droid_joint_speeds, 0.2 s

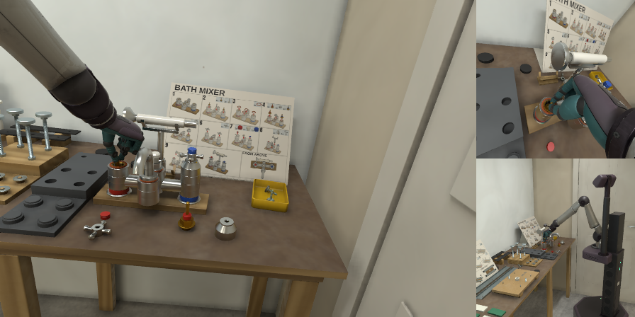R joints -35 25 -18 106 -38 14 82, 586 157 120, 13 22 -97, 93 -38 4, 0, tips 16 39 124, 18 54 126, 6 45 63, -10 43 56, -22 42 51. Torso joints 604. Base. Camera 35 -284 407, 90 23 -36, 29 -95 12

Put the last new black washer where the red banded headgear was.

[-0.04, 0.04, -0.05, 0.01, -0.02, -0.04, 0.04, 1.00, 0.007, 0.000, -0.002, 0.000, 0.000, 0.000, 0.000, 0.000, 0.000, 0.000, 0.000, 0.000, 0.000, 0.000, 0.000, 0.000, 0.000, 0.000, 0.00]
